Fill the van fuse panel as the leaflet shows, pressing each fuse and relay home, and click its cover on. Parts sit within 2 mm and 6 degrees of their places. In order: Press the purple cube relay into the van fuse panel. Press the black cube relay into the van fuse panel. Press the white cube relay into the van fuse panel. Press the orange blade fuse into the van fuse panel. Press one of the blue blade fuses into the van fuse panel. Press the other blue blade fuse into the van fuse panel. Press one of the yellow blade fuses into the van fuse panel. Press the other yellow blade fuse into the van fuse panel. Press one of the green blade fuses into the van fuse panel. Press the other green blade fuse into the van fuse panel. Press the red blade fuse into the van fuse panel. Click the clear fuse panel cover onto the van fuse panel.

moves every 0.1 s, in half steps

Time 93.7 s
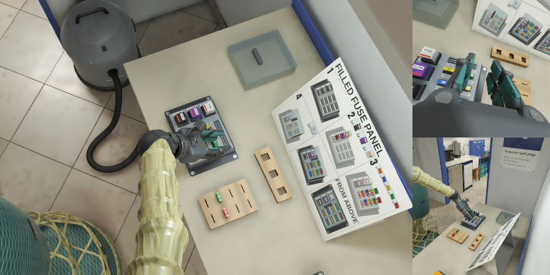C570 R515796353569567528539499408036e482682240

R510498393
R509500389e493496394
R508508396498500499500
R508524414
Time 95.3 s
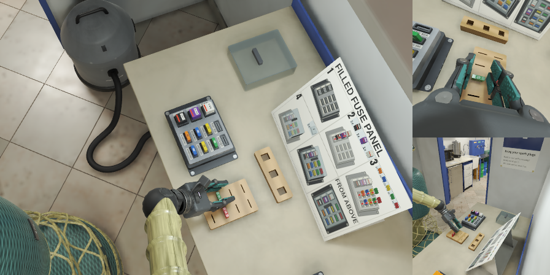C570 R518809319569567528538500407036e489690214

hold
hold
R497498500500500500464
hold
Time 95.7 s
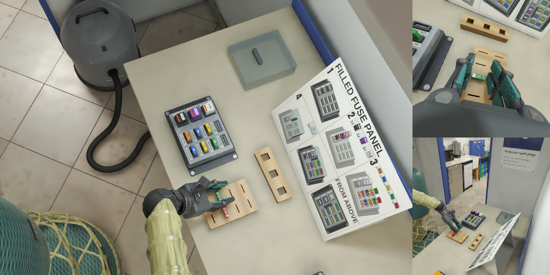C570 R518809319569567528538500407036e489690214

R500500500
hold
hold
hold
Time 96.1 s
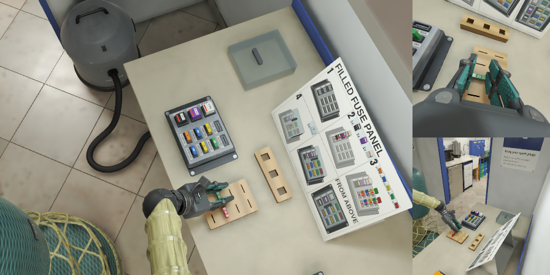C570 R518809319569567528538500407028e489690214

R499478502
R500456503
R499440510
R499438523
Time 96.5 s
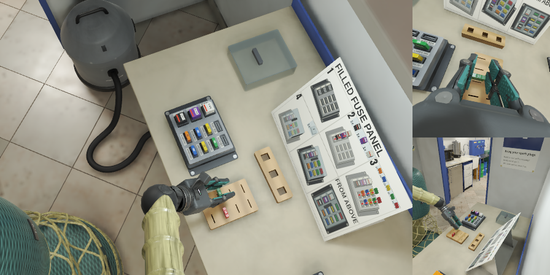C570 R518800320569567528538500407028e485686212

R500450552
R499466581498500499500e483472575
R498484601e492484598
R498496607e499496602
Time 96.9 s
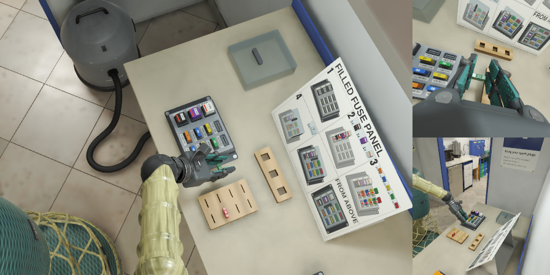C570 R518793338569567527537499407028e481680225

R499500605
R499500605
R497500605
R497502602
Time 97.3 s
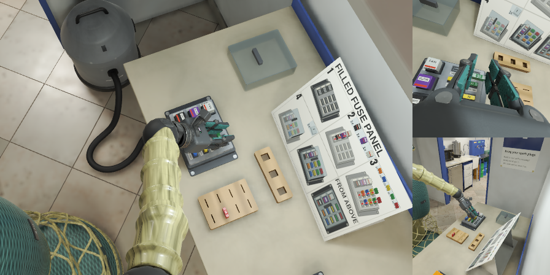C570 R518794361569567527537499407028e480682247

R497514590501498498500
R498526570
R501532538
R502528513500498500500
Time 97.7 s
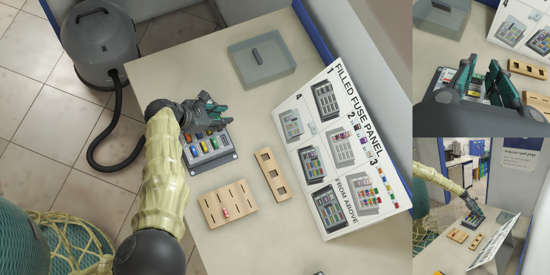C570 R518799374569567527538499407028e481687262

R500516500
hold
hold
R500500497
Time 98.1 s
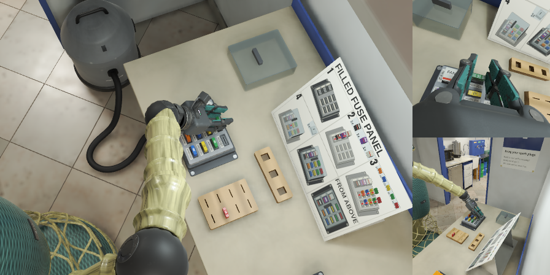C570 R518800374569567528539499408028e482688263

hold
R500502497
R500506497
R500512497502500501500
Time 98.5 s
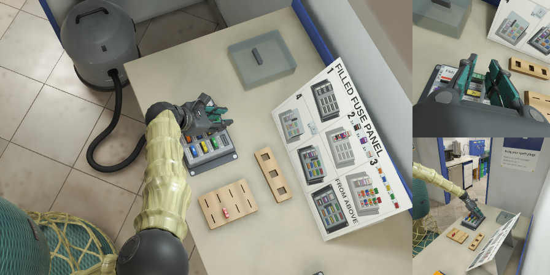C570 R518801373569567528539499408028e482688262

R501520498
R501520498
hold
hold
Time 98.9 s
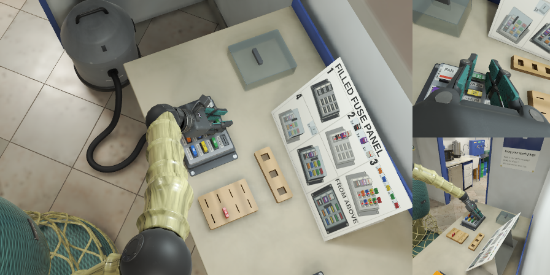C570 R518804373569567528538500408028e484690263

hold
R503514500
R504522498
R506530500e504512517
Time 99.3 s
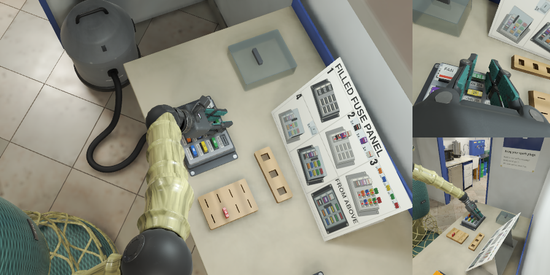C570 R518804373569567529538500408028e484691263

R510536501
R510538501
hold
hold
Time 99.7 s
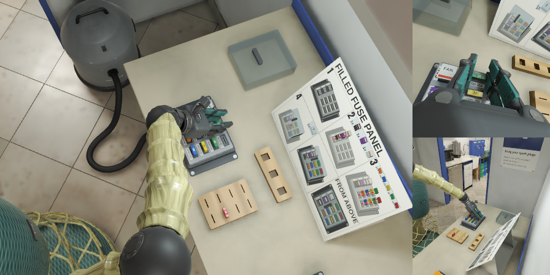C570 R518805373569566529538500408028e484691264

R504514498
R501502496
R500498497
hold
hold
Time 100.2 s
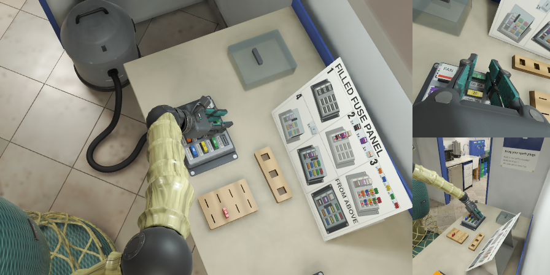C570 R518805373569567529538500408028e484690264

R500498497497500500510
R500498497498500499508
hold
hold
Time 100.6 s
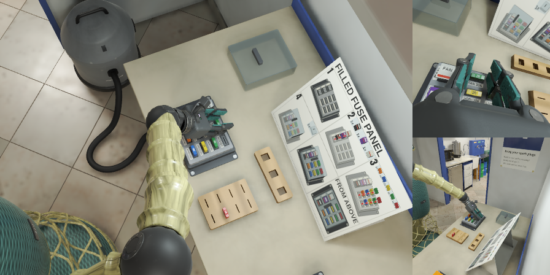C570 R518805373569567528538500408036e484690264

hold
R499500502
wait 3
R501500498
hold
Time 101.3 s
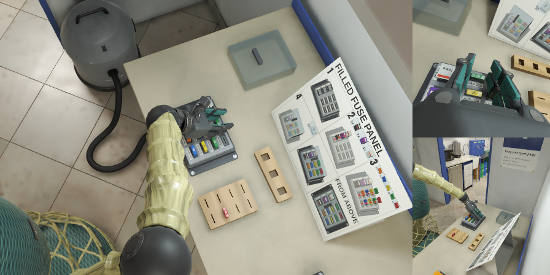C570 R518805373569567528538499408036e484690264

R501500498
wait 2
R498500499
hold
R500496500
R500476500
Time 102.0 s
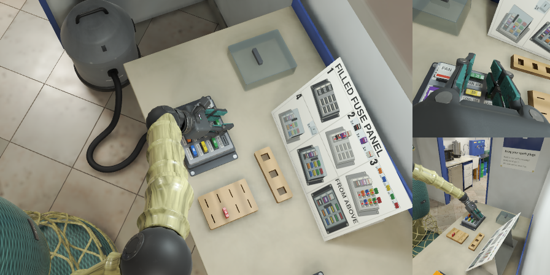C570 R518805372569567528538499408036e484690263

R501458496
R501456472
R504466443
R508480414
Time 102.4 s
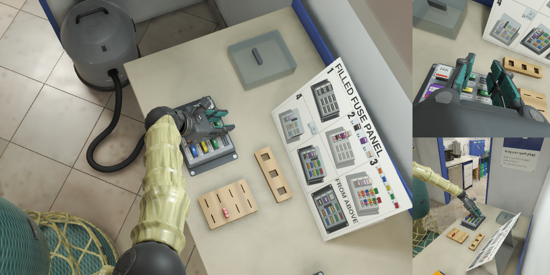C570 R518796366569567528538499408036e482685255

R508494396
R507500390e502486402
R510500390e498488398
R509500389
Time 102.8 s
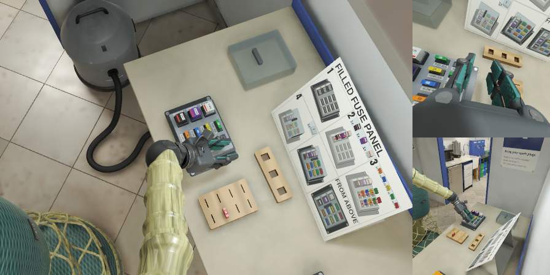C570 R520796343569566529539500408036e482682233

R510500387
R510500387499502502500
R509504392
R507514406
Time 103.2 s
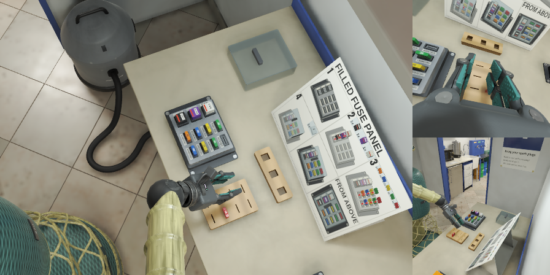C570 R522796319569567528538500408036e481683207

R505526423
R505534454
R502532483
R500520500
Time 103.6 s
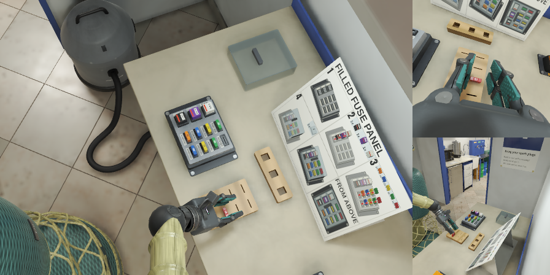C570 R523801308569567528538500408036e483689197

R499506502
hold
hold
hold
